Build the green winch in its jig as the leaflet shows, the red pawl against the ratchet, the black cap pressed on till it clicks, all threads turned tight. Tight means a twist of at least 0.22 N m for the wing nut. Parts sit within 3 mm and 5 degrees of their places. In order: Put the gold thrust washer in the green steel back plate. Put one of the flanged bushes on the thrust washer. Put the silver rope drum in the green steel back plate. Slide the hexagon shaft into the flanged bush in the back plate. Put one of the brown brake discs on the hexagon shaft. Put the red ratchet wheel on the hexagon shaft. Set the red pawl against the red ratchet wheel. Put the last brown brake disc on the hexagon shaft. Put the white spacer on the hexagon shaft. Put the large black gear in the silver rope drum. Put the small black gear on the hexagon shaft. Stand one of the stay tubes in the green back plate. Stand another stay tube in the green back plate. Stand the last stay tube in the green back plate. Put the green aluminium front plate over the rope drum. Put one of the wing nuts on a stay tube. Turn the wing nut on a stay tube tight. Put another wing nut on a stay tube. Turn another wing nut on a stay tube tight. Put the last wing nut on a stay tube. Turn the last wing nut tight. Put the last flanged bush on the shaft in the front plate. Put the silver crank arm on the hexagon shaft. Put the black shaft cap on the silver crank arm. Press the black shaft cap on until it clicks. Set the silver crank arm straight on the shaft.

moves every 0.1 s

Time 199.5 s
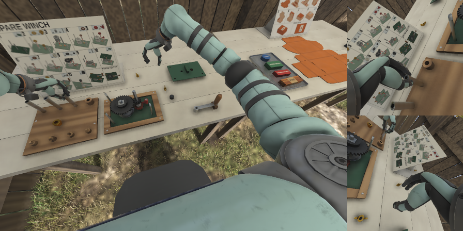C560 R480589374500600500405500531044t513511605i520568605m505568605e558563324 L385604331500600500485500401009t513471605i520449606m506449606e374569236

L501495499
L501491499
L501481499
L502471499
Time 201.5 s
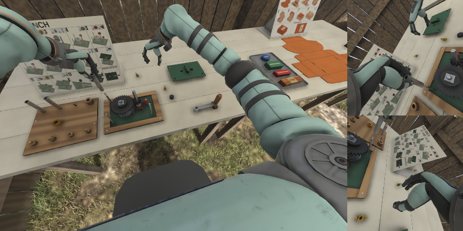C560 R480589374500600500405500531044t513511605i520568605m505568605e558563324 L430577333500600500485500401009t513471605i520449606m506449606e380555257

L501508499
L501505499
L501502499
hold
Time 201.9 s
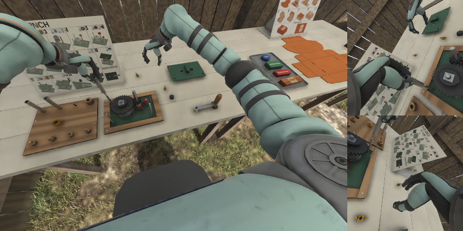C560 R480589374500600500405500531044t513511605i520568605m505568605e558563324 L430579333500600500485500401009t513471605i520449606m506449606e380557256

hold
L500498499
hold
Lt501492498i499505498
L499499499
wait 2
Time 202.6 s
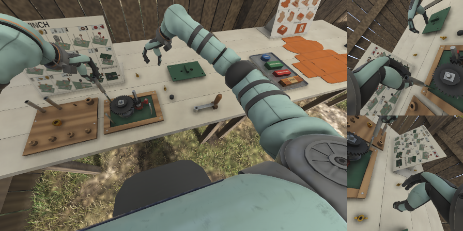C560 R480589374500600500405500531044t513511605i520568605m505568605e558563324 L430579334500600500485500401009t513472605i520450605m506449605e380557256

hold
L502500498
L502502498
L502503499
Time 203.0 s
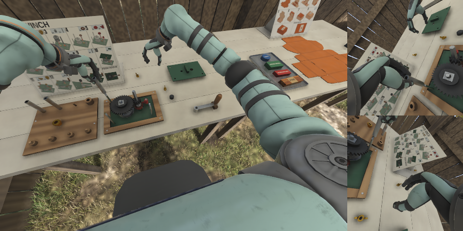C560 R480589374500600500405500531044t513511605i520568605m505568605e558563324 L430580333500600500485500401009t513472605i520450605m506449605e380558256

L501502499
L501503499
L501503499
L501502499
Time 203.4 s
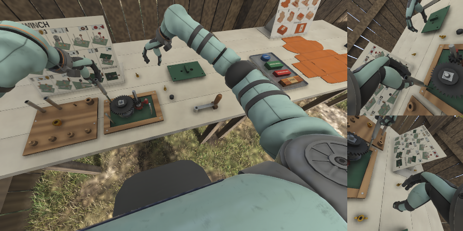C560 R480589374500600500405500531044t513511605i520568605m505568605e558563324 L430582333500600500485500401009t513472605i520450605m506449605e380559256

hold
hold
Lt502490497
hold
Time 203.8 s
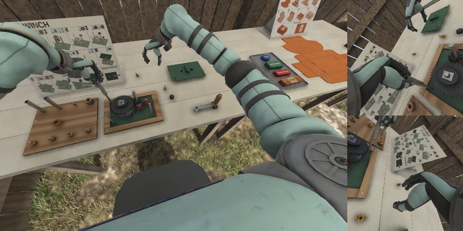C560 R480589374500600500405500531044t513511605i520568605m505568605e558563324 L430583333500600500485500401009t513472605i520450605m506449605e380559256

hold
L500503499
L500508499
L501517498
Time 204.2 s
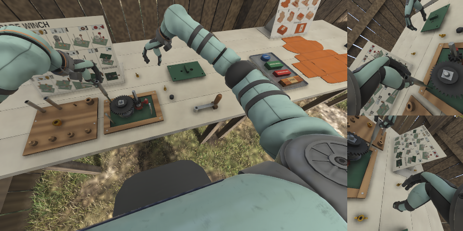C560 R480589374500600500405500531044t513511605i520568605m505568605e558563324 L430585333500600500485500401009t514471605i520450605m506449605e380560255

L501524498
L501528498
L501529498t500491497
L500526499
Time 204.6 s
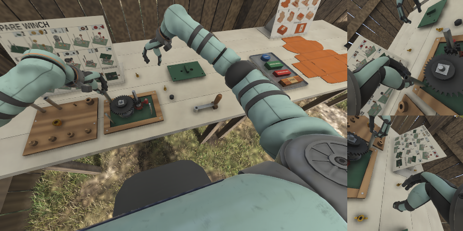C560 R480589374500600500405500531044t513511605i520568605m505568605e558563324 L430597333500600500485500401009t514471605i520450605m506449605e381568253

L500522499
L501514499
L501506499
hold
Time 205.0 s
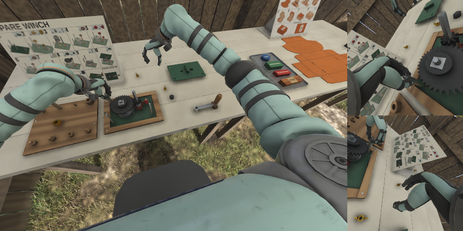C560 R480589374500600500405500531044t513511605i520568605m505568605e558563324 L430604333500600500485500401009t514471605i520450605m506449605e382572251

hold
hold
R500494497500499500500 Lt500495499i500502499m500502499
R500489495500498500500 Lt500499500i500501500m500501500
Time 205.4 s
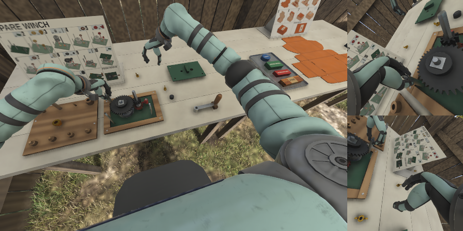C560 R480588373500600500405500530044t513511605i520568605m505568605e558563324 L430605333500600500485500401010t514472605i520449605m506449605e382572251

R499485489500495500500 Lt500501500i500499500m500499500
R497483483500492500500 L501497499t500501500i500498500m500498500
R495488478500489500500 L501494499t500502500i500497500m500497500
R495495476500488500500 L501489499t500503500i500497500m500497500
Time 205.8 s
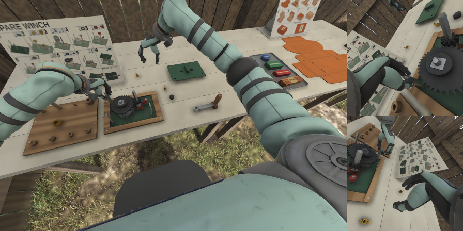C560 R478583366500600500402500517044t513511605i520568605m505568605e558561324 L430603333500600500485500401014t513474605i520447605m506446606e382571252

R496498479500489500500 L500479499t500507500i500494500m500494500
R497498483500491500500 L500471499
R498498489499495500500 L498474498
R499499494499498500500 L492481498m500499500
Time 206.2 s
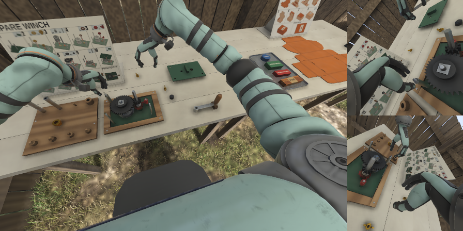C560 R476583360500600500400500507044t513511605i520568605m505568605e558562324 L429593333500600500485500401026t513480605i520442605m506441606e380565253

R500499497500499500500 L481489497e494497492
L469496496t499500500
L459498495
L452498493
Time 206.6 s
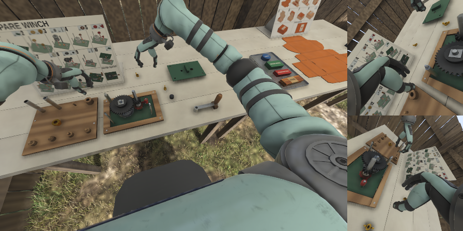C560 R476582359500600500400500506044t513511605i520568605m505568605e559562324 L414591331500600500485500401026t513480605i520441605m506441606e376563246

L450498493
R501498499 L450498493
L450499494
L450499494500499501500
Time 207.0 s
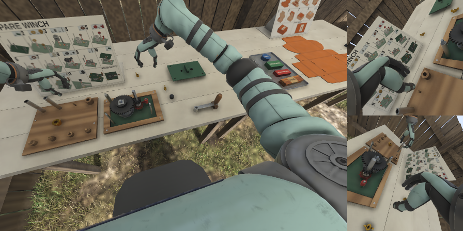C560 R476582359500600500400500506044t513511605i520568605m505568605e559562324 L391591329501600500485500401026t512480605i520441605m506441606e372560236

L452498494
L455498494
L463500495
L472502496
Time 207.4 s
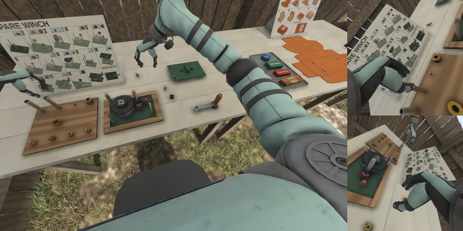C560 R476582359500600500400500506044t513511605i520568605m505568605e559562324 L372592326500600500485500401026t512480605i520441605m506441606e371559232

L483508497
L493514498
L499512499
L501507499
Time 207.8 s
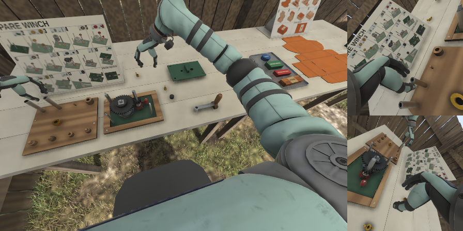C560 R476582359500600500400500506044t513511605i520568605m505568605e559562324 L369597326500600500486500401026t512480605i520441605m506441606e371562231

hold
hold
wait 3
L502498500
hold
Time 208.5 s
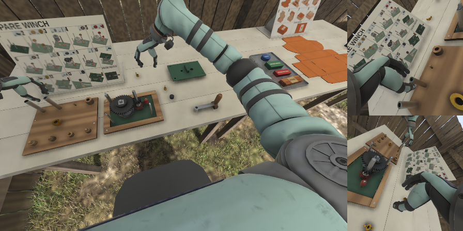C560 R476582359500600500400500506044t513511605i520568605m505568605e559562324 L369598326500600500486500401026t512480605i520441605m506441606e371562231

L502498499
hold
hold
L501504499
L501510499
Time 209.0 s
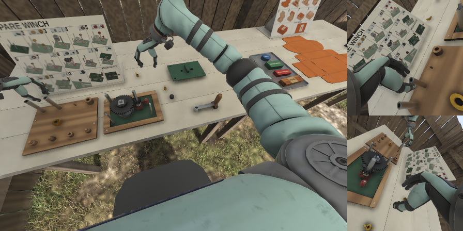C560 R476582359500600500400500506044t513511605i520568605m505568605e559562324 L369599326500600500486500401026t512480605i520441605m506441606e371563231

L501511500
L501508500
L501504499
hold
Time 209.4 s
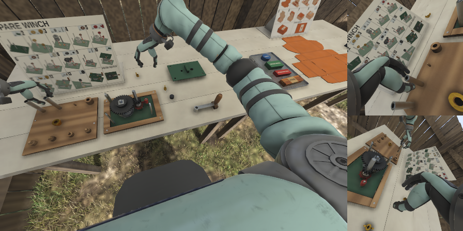C560 R476582359500600500400500506044t513511605i520568605m505568605e559562324 L369603326500600500486500401026t512480605i520441605m506441606e372565231

hold
hold
Lt500493500i500505500m500506500
hold
Lt500493500i500505500m500506500
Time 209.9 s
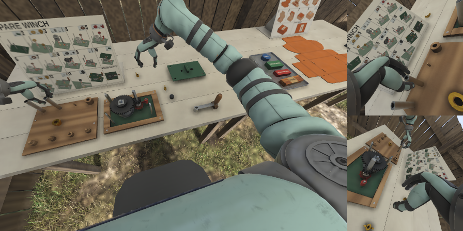C560 R476582359500600500400500506044t513511605i520568605m505568605e559562324 L369603326500600500486500401018t512476605i520445605m506445606e372565231

Lt500493500i500506500m500506500
Lt500493500i500505500m500506500
Lt500498499i500506500m500501499
Lt500494498i499502499m500503498
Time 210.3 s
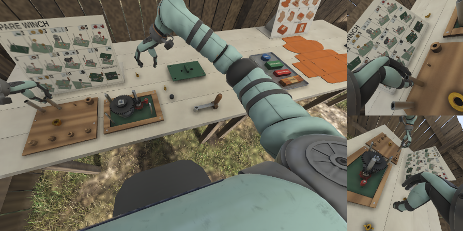C560 R476582359500600500400500506044t513511605i520568605m505568605e559562324 L369603326500600500486500401010t513472606i521450606m506449606e372565231

Lt501490496i499503498m499505497
Lt501488496i499503498m499506498
hold
Lt501490497i499505499
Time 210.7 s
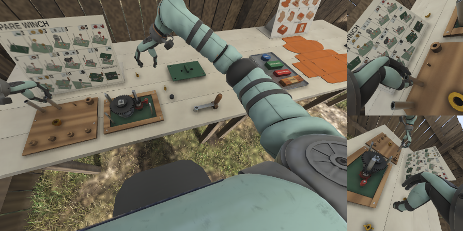C560 R476582359500600500400500506044t513511605i520568605m505568605e559562324 L369603326500600500486500401009t513471605i520449605m505449606e372565231

hold
hold
L501496499
L501492499
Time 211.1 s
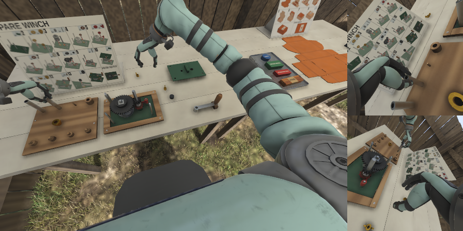C560 R476582359500600500400500506044t513511605i520568605m505568605e559562324 L369603326500600500486500401009t513471605i520449606m505449606e372565231

L502482499
L502472499
L504464498
L508459497
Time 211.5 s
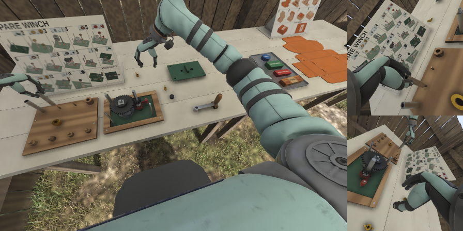C560 R476582359500600500400500506044t513511605i520568605m505568605e559562324 L369592326500600500486500401009t513471605i520449606m505449606e371559231

L515458495
L523462493
L532470491
L539479489e499492497
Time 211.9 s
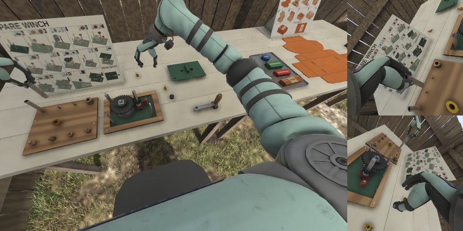C560 R476582359500600500400500506044t513511605i520568605m505568605e559562324 L379577324499600500486500401009t513471605i520449606m505449606e370551230

L543488488
L546494488
L547497488t500491497
L547499488
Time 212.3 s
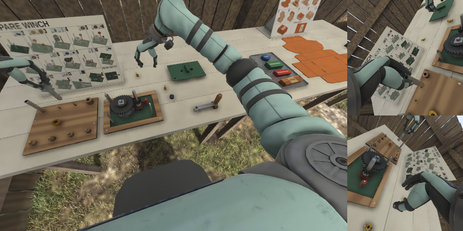C560 R476582360500600500400500506044t513511605i520568605m505568605e558562324 L398574319499600500486500401009t513471605i520449606m505449606e369548229

L547499487
L547498487
L546499488
L545499488500501499500
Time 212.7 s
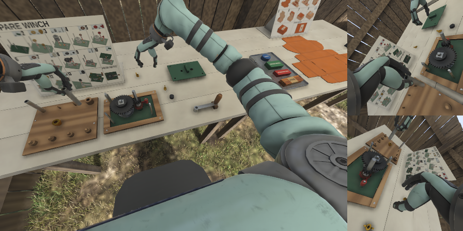C560 R476582360500600500400500506044t513511605i520568605m505568605e558562324 L418574314499600500486500401009t512471605i520450606m505449606e370547233

L541498489
L536498490
L529498492
L522498494e506503516
